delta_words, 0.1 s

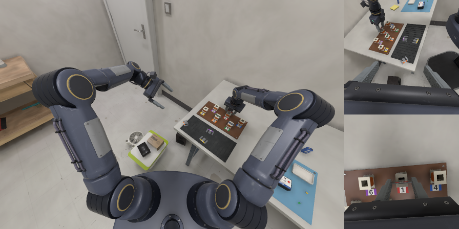R 415 633 522, 17 96 20, 74 1 -67, 47. L -32 456 473, 73 67 -13, -39 25 -88, 110. Camera 688, 0 79 62, 100 0 0

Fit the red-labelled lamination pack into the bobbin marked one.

R down 11 away 1 tipaway 0 close 11 L right 1 tipaway 0
